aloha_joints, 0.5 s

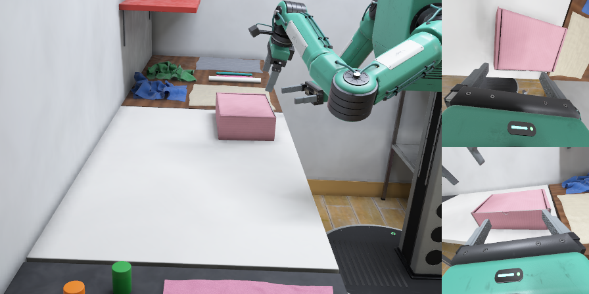R joints 19 34 -78 136 -52 -74 73, 425 -47 101, 96 24 -12, 25 -97 1, 110. L joints 68 40 -60 120 74 -93 75, 526 106 198, 21 -27 -94, 1 -96 28, 110. Torso joints 615. Base. Camera 688 1598 570, -2 -93 -38, -100 0 4
[1.179, 0.690, -1.048, 2.101, 1.299, -1.615, 1.316, 1.00, 0.333, 0.600, -1.356, 2.366, -0.912, -1.287, 1.269, 1.00, 0.615, 0.000, 0.000, 0.000]

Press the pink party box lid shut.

[1.135, 0.965, -0.932, 2.147, 1.447, -1.582, 1.121, 1.00, 0.333, 0.600, -1.356, 2.365, -0.912, -1.287, 1.270, 1.00, 0.616, 0.000, 0.000, 0.000]
